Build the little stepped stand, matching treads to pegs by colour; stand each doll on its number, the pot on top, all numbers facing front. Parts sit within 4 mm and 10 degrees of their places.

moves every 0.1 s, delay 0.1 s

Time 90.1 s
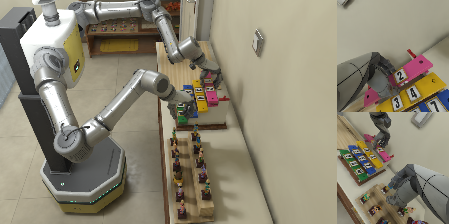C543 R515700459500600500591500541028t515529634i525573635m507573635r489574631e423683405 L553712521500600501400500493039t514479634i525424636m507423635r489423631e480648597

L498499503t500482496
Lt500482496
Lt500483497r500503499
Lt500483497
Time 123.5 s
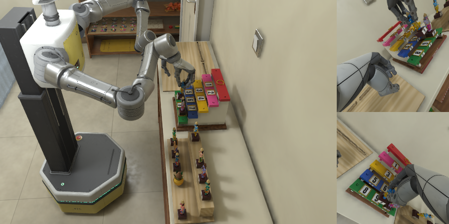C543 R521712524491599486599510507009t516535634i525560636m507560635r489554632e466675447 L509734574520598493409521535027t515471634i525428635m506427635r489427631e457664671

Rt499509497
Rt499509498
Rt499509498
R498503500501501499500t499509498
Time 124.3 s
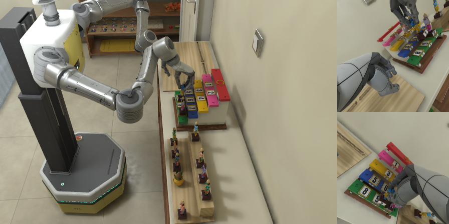C543 R521716524494599489600507504009t516535634i525560636m507560635r489554632e465678446 L509734574520598493409521535027t515471634i525428635m506427635r489427631e457664671

R499514500t499510498i499494498m499495498
R500506502t499511497
R502501504t500513496i499493497m499494497
R501499502502500498500t500512496
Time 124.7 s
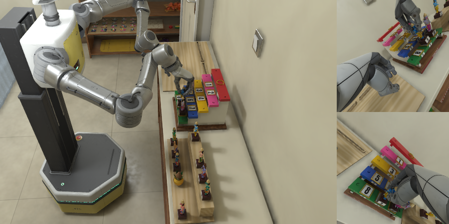C543 R521723524495599490600506503009t516535634i525560636m506560635r489554632e465683446 L509734574520598493409521535027t515471634i525428635m506427635r489427631e457664671

R497500496506500495500t499512496m500494497
R492501491509500492500t499512496
R491501489510500491500t499512497e482514475 L499499499
R493501492508500493500t499512497e486509481
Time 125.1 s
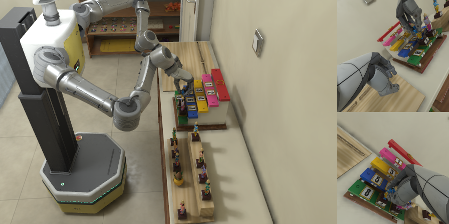C543 R521723523501600496600499503008t516535634i525559636m506560635r489554632e462686442 L509734574520598492409521535027t515471634i525428635m506427635r489427631e457664671

R496501497t499512497
Rt499512497
Rt499512496
Rt499512496
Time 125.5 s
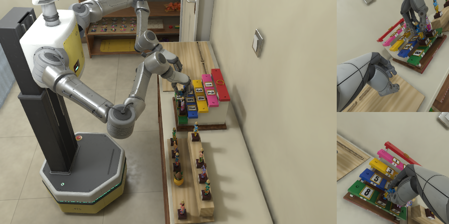C543 R520724522507600503600492503008t516535634i525559636m506560635r489554632e458688437 L509734574520598493409521535027t515471634i525428635m506427635r489427631e457664671

Rt500506498i499497499m500497499
R499498499t500500501i500499500m500499500
Rt500499500i500501500m500501500r500501500
hold
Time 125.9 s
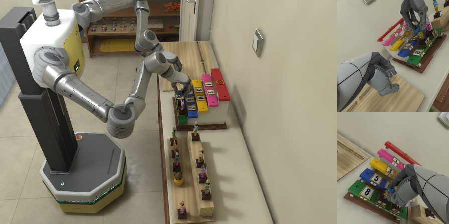C543 R520724522507600503600493503010t516534634i525560636m506560635r489554632e458688437 L509734574520598493409521535027t515471634i525428635m506427635r489427631e457664671

Rt500500499i500501500m500501500r500502500
Rt500499500i500502500m500501500r500502500
Rt499496500i500505500m500505500r500506500
Rt499493500i500511500m500510500r500508499
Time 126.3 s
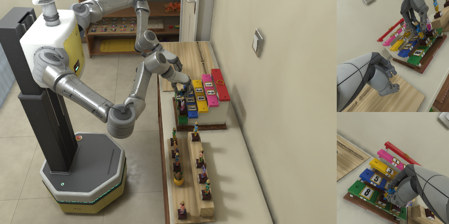C543 R520723522507600503600493503013t516533634i525561636m506562636r489556632e458688437 L509734574520598493409521535027t515471634i525428635m506427635r489427631e457664671

R499493500i500510500m500510500r500513500
R499483500t500497500m500506500r500509500
R499473498t500501500r500509500
R500465496
